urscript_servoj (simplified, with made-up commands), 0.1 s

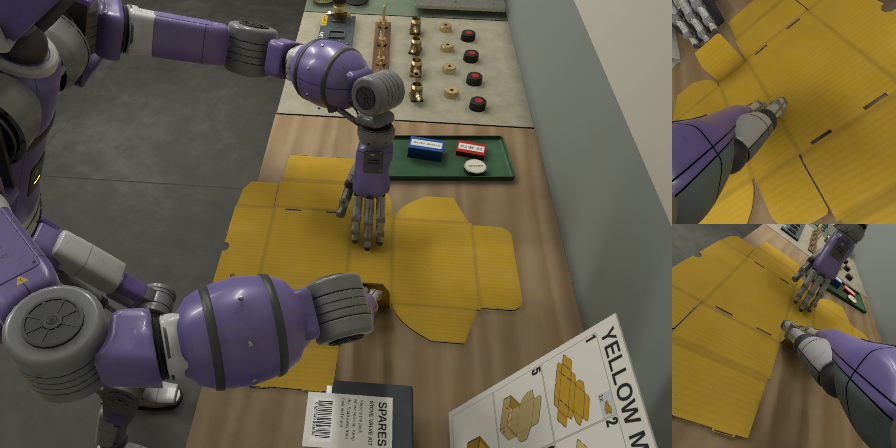R joints 110 48 -84 72 111 -70 -62, 575 -236 60, -2 -11 -99, 17 98 -11, 29, tips 55 104 74, 27 144 97, 5 154 102, -18 144 97. L joints 100 24 -66 65 78 -86 -54, 592 123 32, 1 38 -92, 0 92 38, 30, tips 55 -104 75, 27 -143 96, 4 -154 102, -18 -144 97. Torso joints 367. Base. Camera 603 -723 813, -5 70 -71, 100 9 1
right: servoj([1.9273, 0.8462, -1.4737, 1.2574, 1.9375, -1.2215, -1.0899])
right: rq_move(177)
right: set_thumb([0.055, 0.104, 0.074])
right: set_index([0.027, 0.144, 0.097])
right: set_middle([0.005, 0.154, 0.102])
right: set_ring([-0.018, 0.144, 0.097])
left: servoj([1.7523, 0.4161, -1.1546, 1.1399, 1.3610, -1.5033, -0.9348])
left: rq_move(176)
left: set_thumb([0.055, -0.104, 0.075])
left: set_index([0.027, -0.143, 0.096])
left: set_middle([0.004, -0.154, 0.102])
left: set_ring([-0.018, -0.144, 0.097])
set_torso([0.367])
set_base([0.000, 0.000, 0.0000])

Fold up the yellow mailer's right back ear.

right: servoj([1.9720, 0.7917, -1.5474, 1.2952, 1.8953, -1.1891, -0.9877])
right: rq_move(172)
right: set_index([0.027, 0.143, 0.097])
right: set_middle([0.005, 0.158, 0.094])
right: set_ring([-0.018, 0.145, 0.097])
left: servoj([1.7576, 0.3913, -1.1831, 1.1150, 1.3330, -1.5143, -0.9203])
left: rq_move(181)
left: set_index([0.027, -0.144, 0.097])
left: set_middle([0.002, -0.150, 0.106])
left: set_ring([-0.018, -0.144, 0.098])
set_base([0.000, 0.000, -0.0002])
